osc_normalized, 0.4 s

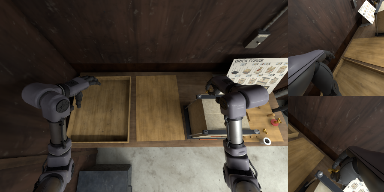R 480 -338 343, 3 0 -100, 99 11 3, 3, tips 14 34 124, 21 59 126, 5 45 63, -12 43 56, -28 40 51. L 451 270 361, 0 0 -100, -86 50 0, 96, tips 15 25 117, 27 -118 116, 5 -119 117, -17 -119 114, -42 -113 95. Base. Head 0 68. Camera 216 0 934, 37 0 -93, 0 -100 0

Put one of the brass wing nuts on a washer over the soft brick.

[-0.007, 0.028, -0.151, 0.000, 0.000, 0.000, 1.00, 0.000, 0.000, 0.000, 0.000, 0.000, 0.000, 0.000, 0.000, 0.000, 0.000, 0.000, 0.000, 0.000, 0.000, 0.000, 0.000, 0.000, 0.000, 0.000, 0.000, 0.000, -1.00, 0.000, 0.000, 0.000, 0.000, 0.000, 0.000, 0.000, 0.000, 0.000, 0.000, 0.000, 0.000, 0.000, 0.000, 0.000, 0.000, 0.002, 0.000, 0.000, 0.000]
